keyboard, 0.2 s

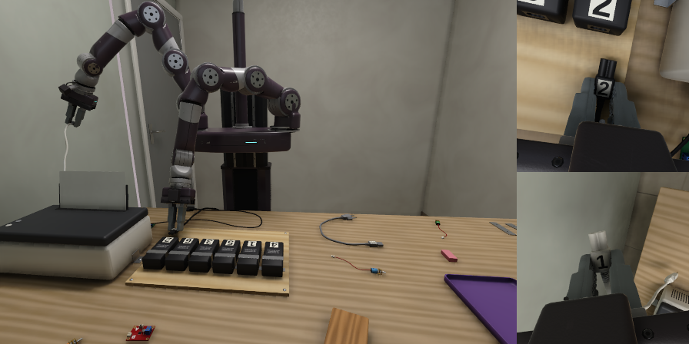R -692 35 952, -49 87 8, 86 47 21, 18. L -266 357 723, -5 90 -43, -99 -1 10, 18. Base. Camera 396, 0 24 97, 100 2 0

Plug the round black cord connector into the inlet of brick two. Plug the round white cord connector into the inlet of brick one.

R> x18 L> d1 x18
